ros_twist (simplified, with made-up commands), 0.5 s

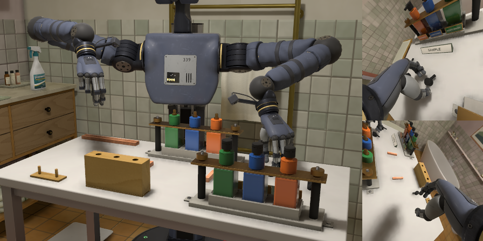R 471 -210 1043, 1 0 -100, 86 51 0, 39, tips 15 20 124, 24 73 125, 6 74 126, -10 41 66, -22 39 60. L 536 320 891, 0 0 -100, -90 -44 0, 41, tips 15 -19 124, 24 -75 125, 6 -75 125, -10 -40 66, -22 -39 60. Base. Camera 1655 211 1277, -96 -13 -24, -13 99 0

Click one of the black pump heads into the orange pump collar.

right_twist: {linear: {x: 0.000, y: 0.000, z: 0.000}, angular: {x: 0.00, y: 0.00, z: 0.00}}
right_gripper: {position: 0.039}
right_thumb: {thumb_x: 0.000, thumb_y: 0.000, thumb_z: 0.000}
right_index: {index_x: 0.000, index_y: 0.000, index_z: 0.000}
right_middle: {middle_x: 0.000, middle_y: 0.000, middle_z: 0.000}
right_ring: {ring_x: 0.000, ring_y: 0.000, ring_z: 0.000}
right_little: {little_x: 0.000, little_y: 0.000, little_z: 0.000}
left_twist: {linear: {x: 0.004, y: 0.002, z: -0.036}, angular: {x: 0.01, y: 0.01, z: 0.00}}
left_gripper: {position: 0.033}
left_thumb: {thumb_x: -0.001, thumb_y: -0.008, thumb_z: 0.000}
left_index: {index_x: 0.000, index_y: 0.002, index_z: 0.000}
left_middle: {middle_x: 0.000, middle_y: 0.002, middle_z: 0.000}
left_ring: {ring_x: 0.000, ring_y: 0.000, ring_z: 0.000}
left_little: {little_x: 0.001, little_y: 0.000, little_z: 0.000}
cmd_vel: {linear: {x: 0.000, y: 0.000}, angular: {z: 0.000}}
